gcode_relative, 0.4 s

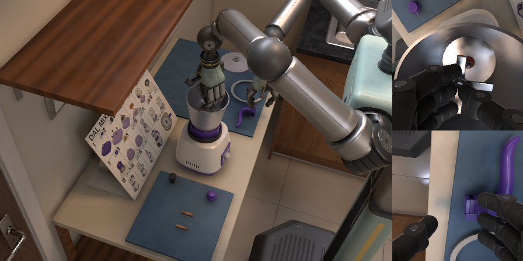R 397 -236 92, 0 -1 -100, 98 20 0, 41, tips 0 -30 145, 23 29 147, 0 29 147, -23 29 146. L 538 42 300, -8 6 -100, 82 -56 -10, 0, tips 0 9 145, 23 -5 146, 0 -8 147, -23 -5 146. Base. Camera 289 1053 1291, 18 -65 -74, -95 -32 5

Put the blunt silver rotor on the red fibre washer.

T1 G91 G1 X0.0 Y0.0 Z0.0 A0.0 B0.0 C0.0 S41.6
T2 G91 G1 X4.9 Y-5.2 Z-39.1
